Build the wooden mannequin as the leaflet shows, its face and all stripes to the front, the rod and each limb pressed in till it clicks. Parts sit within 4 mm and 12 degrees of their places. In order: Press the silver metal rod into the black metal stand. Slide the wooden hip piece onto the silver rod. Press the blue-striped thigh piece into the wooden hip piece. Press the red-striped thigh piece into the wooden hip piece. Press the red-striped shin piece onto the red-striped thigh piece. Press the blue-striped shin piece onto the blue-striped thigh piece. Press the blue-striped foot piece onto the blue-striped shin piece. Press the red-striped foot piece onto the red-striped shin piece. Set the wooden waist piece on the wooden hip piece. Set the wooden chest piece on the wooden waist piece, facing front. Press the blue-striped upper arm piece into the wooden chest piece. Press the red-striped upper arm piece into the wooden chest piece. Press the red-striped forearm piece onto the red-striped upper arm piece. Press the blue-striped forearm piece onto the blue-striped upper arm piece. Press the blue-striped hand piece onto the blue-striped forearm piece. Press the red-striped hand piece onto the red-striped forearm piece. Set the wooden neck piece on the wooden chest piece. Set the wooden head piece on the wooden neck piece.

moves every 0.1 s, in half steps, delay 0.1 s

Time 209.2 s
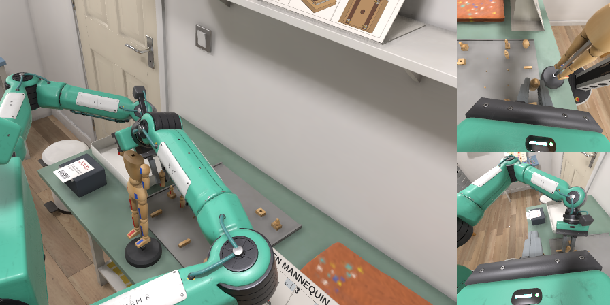C536 R437654472444556561574500567000e510632355 L458706492532571438410502456018e348660536

L425426476
L425426473499498503500
L426428471
L435432464500500500500
L447440459
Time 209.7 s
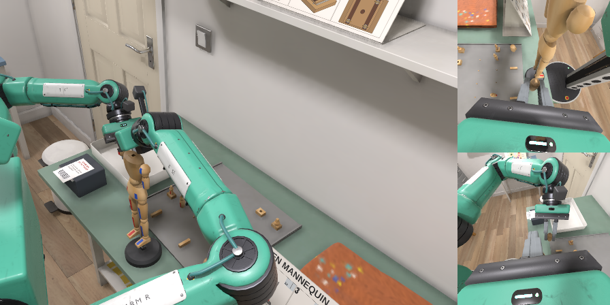C536 R437654472444556561574500567000e510632355 L436686485532572438411501455018e326660528

L470456455
L489472452498500501500
L506484455
L511492462
L509496476
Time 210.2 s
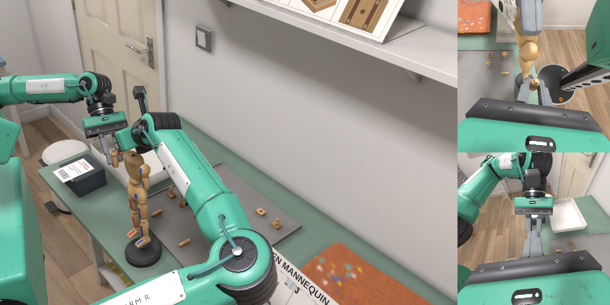C536 R437654472444556561574500567000e510632355 L432677475532572438411501455018e326660528

L502498490
hold
hold
hold
hold
